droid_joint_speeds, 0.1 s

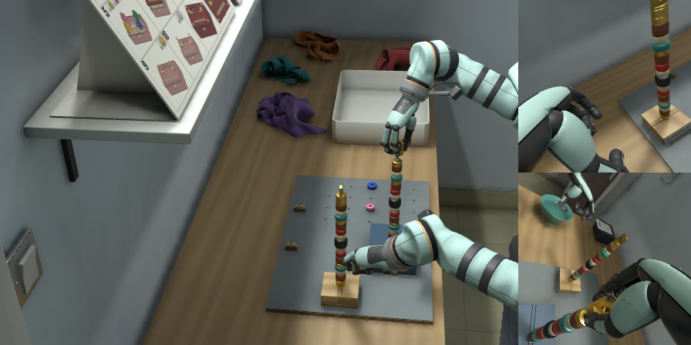R joints 121 52 -52 103 125 -100 66, 498 6 303, 0 0 -100, 66 75 0, 14, tips 13 24 105, 18 50 106, 3 52 105. L joints 76 106 -44 115 121 -58 58, 544 296 196, -1 -42 -91, -100 2 0, 29, tips 13 -11 91, 13 -68 91, 5 -37 62. Torso joints 100. Base. Camera 516 1463 1176, 17 -83 -54, -98 -16 -5

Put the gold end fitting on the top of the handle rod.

[0.00, 0.01, 0.00, 0.01, 0.01, 0.00, 0.00, 0.99, 0.000, 0.000, 0.000, 0.000, 0.000, 0.000, 0.000, 0.000, 0.000, 0.01, -0.02, 0.01, 0.02, -0.03, -0.02, 0.05, 0.64, 0.000, 0.000, 0.000, 0.000, 0.000, 0.000, 0.000, 0.000, 0.000, 0.000, 0.000, 0.000, 0.00]
